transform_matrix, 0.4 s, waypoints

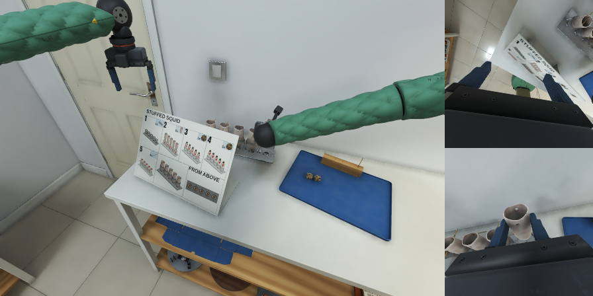R 863 -209 173, 86 -30 -41, -33 -94 0, 44. L 806 300 374, 0 0 -100, 0 -100 0, 110. Base. Camera 151 1 637, 77 0 -63, 0 -100 0
right matrix: 0.388 -0.330 0.861 0.863 -0.135 -0.944 -0.301 -0.209 0.912 0.000 -0.411 0.173; gripper: 0.044
left matrix: 1.000 0.000 -0.001 0.806 0.000 -1.000 0.000 0.300 -0.001 0.000 -1.000 0.374; gripper: 0.110
base: 0.000 0.000 0.000

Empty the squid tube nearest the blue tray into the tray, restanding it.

right matrix: 0.403 -0.328 0.855 0.864 -0.139 -0.945 -0.297 -0.209 0.905 0.001 -0.426 0.147; gripper: 0.034
left matrix: 1.000 0.000 -0.001 0.806 0.000 -1.000 0.001 0.300 -0.001 -0.001 -1.000 0.374
